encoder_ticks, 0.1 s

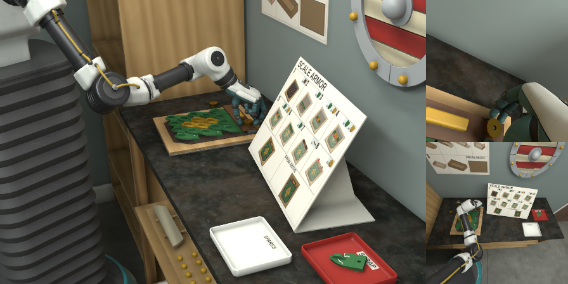R joints 8 33 87 8 -68 45, 462 -508 48, -1 0 -100, 74 -68 0, 31, tips 15 24 124, 24 69 125, 6 69 125, -10 41 61, -22 40 55. Torso joints 456. Base. Camera -675 -1574 748, 61 66 -44, 72 -69 -4
2137,2426,3034,2134,1278,2556,31,15,24,124,24,69,125,6,69,125,-10,41,61,-22,40,55,456,0,0,2048

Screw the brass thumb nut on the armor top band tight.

2093,2518,3050,2381,1396,2277,31,15,23,124,24,70,125,6,69,125,-10,41,64,-21,38,57,456,0,0,2048
